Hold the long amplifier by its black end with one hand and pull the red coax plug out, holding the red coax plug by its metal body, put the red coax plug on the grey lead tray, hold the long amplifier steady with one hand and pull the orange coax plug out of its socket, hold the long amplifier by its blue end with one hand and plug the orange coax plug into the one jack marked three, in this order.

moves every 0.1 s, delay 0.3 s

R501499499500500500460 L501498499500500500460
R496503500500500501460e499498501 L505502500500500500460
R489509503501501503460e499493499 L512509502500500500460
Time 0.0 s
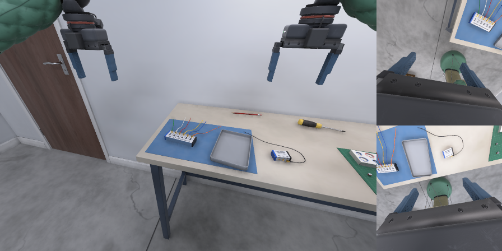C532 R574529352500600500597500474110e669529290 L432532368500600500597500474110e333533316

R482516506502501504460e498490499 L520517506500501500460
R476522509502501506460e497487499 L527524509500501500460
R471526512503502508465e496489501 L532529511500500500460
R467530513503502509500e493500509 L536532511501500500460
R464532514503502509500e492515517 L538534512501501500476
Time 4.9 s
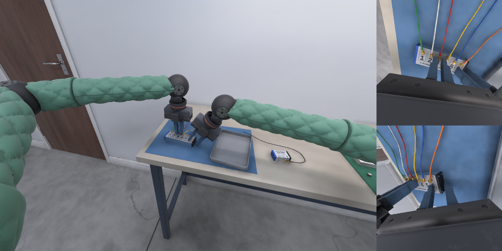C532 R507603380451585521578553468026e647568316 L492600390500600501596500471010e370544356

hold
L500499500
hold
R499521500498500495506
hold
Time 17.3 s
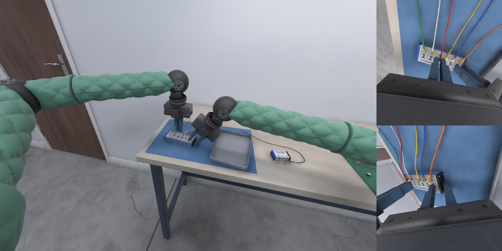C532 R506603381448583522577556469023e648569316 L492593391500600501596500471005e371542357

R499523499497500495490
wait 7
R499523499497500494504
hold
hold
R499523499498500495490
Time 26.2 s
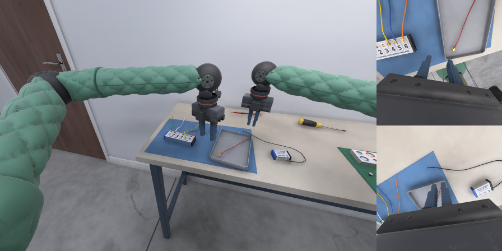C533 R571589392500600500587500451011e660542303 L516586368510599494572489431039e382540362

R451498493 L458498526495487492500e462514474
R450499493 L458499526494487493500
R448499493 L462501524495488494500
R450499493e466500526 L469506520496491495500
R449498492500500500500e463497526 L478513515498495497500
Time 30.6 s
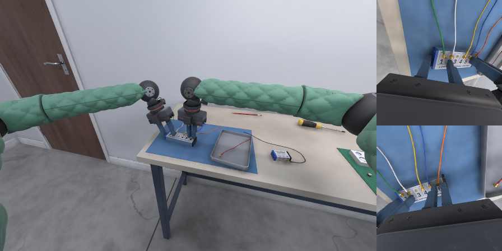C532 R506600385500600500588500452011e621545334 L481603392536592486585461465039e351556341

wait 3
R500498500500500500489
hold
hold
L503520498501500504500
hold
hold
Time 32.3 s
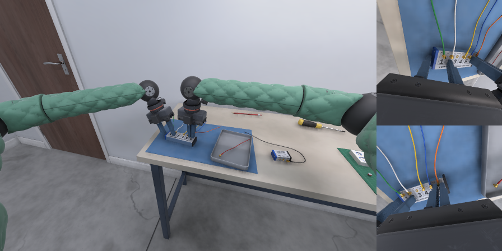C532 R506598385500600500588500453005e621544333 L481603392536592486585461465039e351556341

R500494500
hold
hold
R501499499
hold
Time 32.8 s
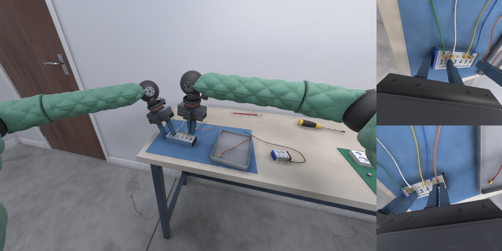C532 R506594386500600500588500453005e621542334 L481603392536592486585461465039e351556341

R499499500500499500500 L502517498501500504510
R496499501500498500500 L501512499
R492499502500498500500 L499505499
R490499503500497500500 L499496499
R490498503500496500500e487500506 L498487499500500499500
R490497502500496500500e488498505 L496481500498500492490
R489497501501497500500e487503506 L494483500495499487500
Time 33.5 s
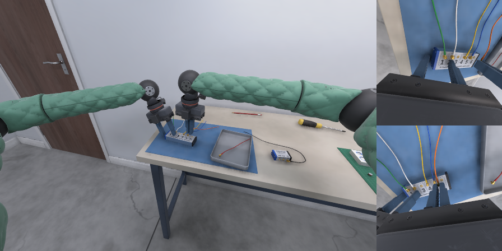C533 R502594386500600499590499456005e618542334 L481602391534593485586463465049e351555340

R489498502501497500500e487505506 L495492500494500485500
R490499504500497501500 L497497501494500484480
R490500504500496501500 L497500501494500484500
R490500503500496500500 L498501501495500488500
R491500503500497500500 L499505500
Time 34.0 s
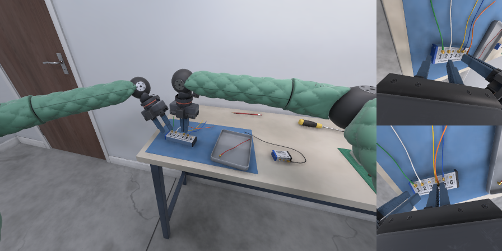C533 R497594388500600500592500461005e612541336 L478597392554581478575442469019e345558333

R493502502500498500500 L502508498
R496504501500498500500 L504509497
R498506500 L504510497500500499500
R499505499 L503511498
R500503499 L502509499e504503504
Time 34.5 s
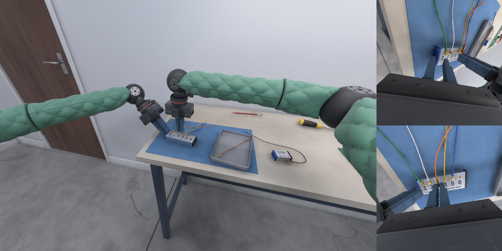C533 R493595390500600499594500466005e608542338 L478601392562574475569433472019e343562331

L502507499
hold
hold
L502507498500500502494
hold
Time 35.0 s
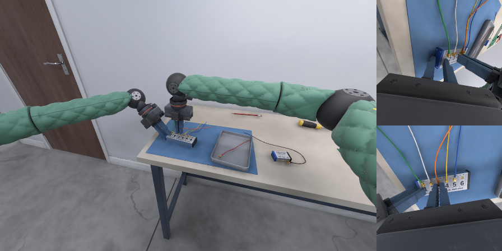C532 R493598390500600499594500467005e608544339 L479604393564573474567431472020e343563331

hold
hold
hold
L502508499501500502494
hold
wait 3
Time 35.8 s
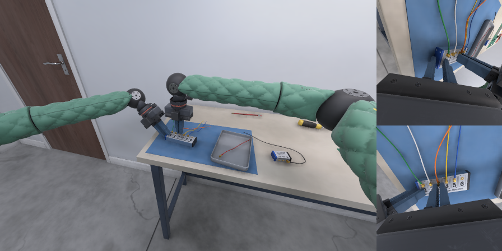C532 R493598391500600499594500467005e608544339 L479603393564573474567431472018e343563332

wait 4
R501500499
R501501499
R501501499
R500501499
R500501499
R501502499
R501502499
R501503499
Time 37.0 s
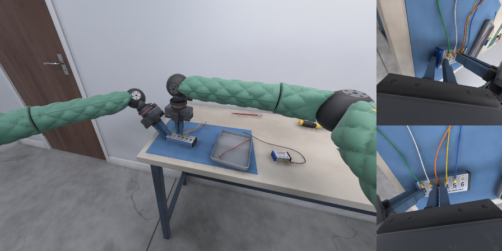C532 R493599391500600500594500467005e608545339 L479603393564573474567431472018e343563332

hold
hold
R501504499499492500500
R501506499499486500500
R501506499500497500500
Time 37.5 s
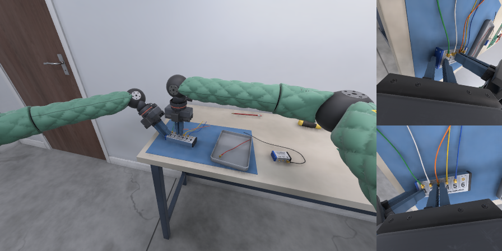C532 R493600391500600500594500467005e608545339 L479603393564573474567431472018e343563332

R500505499500511500500
R500506499500518500500e497503501
R500506499500517500500e497503501
R501505499500504500500e498506501
R501504499499489500500e498505501
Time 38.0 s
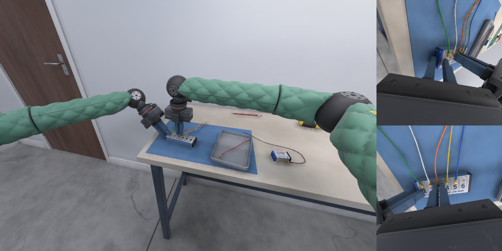C532 R492600391500600500593500463005e607545339 L479603393564573474567431472018e343563332

R502504499499482500500
R502504499500483500500
R501504499500496500500
R500504499500509500500
R500504499500510500500
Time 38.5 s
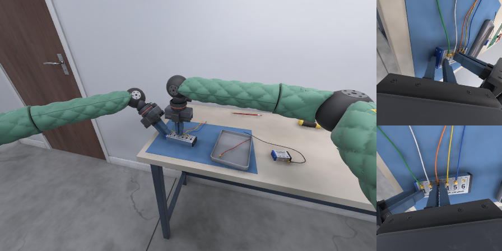C532 R493600391500600500597500476005e608545339 L479603393564573474567431472018e343563332

hold
hold
R501502499
R501500499
R501498499
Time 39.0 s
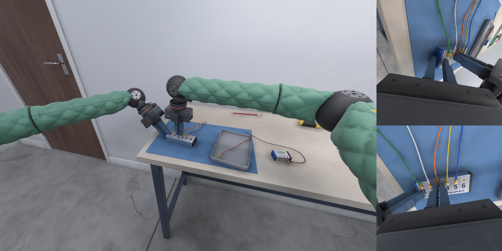C532 R493600391500600500594500467005e608545339 L479603393564572474567431472018e343563332

R501497499
R501496499
hold
hold
R501497499
R501498499500500500510
R501498499500500500504
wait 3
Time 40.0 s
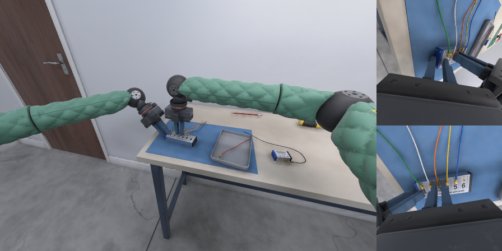C532 R493600391500600500594500467014e608545339 L479603393564573474567431472018e343563331

R500500499
hold
hold
hold
R501492499 L500501499501499502510
R501484499 L498494500
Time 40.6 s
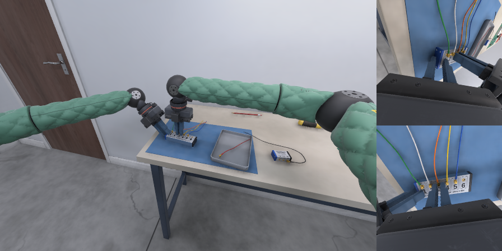C532 R493600391500600499594500467008e608545339 L479603393564573474567431472018e343563332

R503475497 L494484501500500502505
R507468493e502485498 L488470503e498490500
R513463489e508482495 L481461506e497487497
R518460487500500500540e512483493 L476458508501500500532
R518464488500500500540e512487493 L478462508
R515470490500500500540e510490494 L481469507
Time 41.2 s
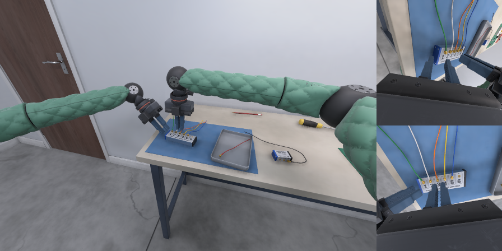C533 R495587388500600500594500467008e611537336 L474592394563574474568432472028e341559329

R510479493499500500538 L487478506
R508485495 L491484504
R504492496500500500500 L496492501
L499496499
hold
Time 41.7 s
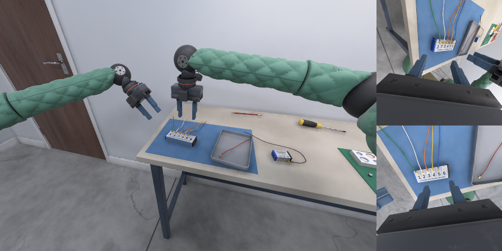C533 R502573384500600499594500467048e617531333 L465578398563574475568432472060e339555326

hold
hold
hold
hold
hold
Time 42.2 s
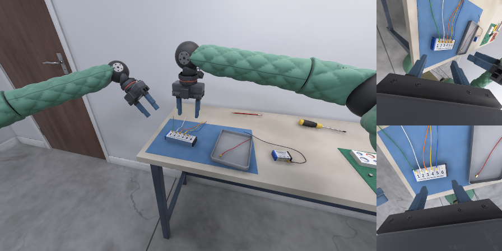C533 R502572383500600499594500467060e617531332 L464577398563574475568432472060e339555326

hold
hold
hold
hold
hold
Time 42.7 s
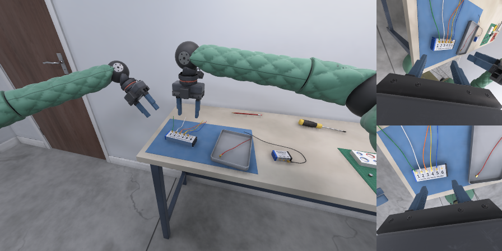C533 R502572383500600499594500467060e617531332 L464577398563574475568432472060e339555326

done
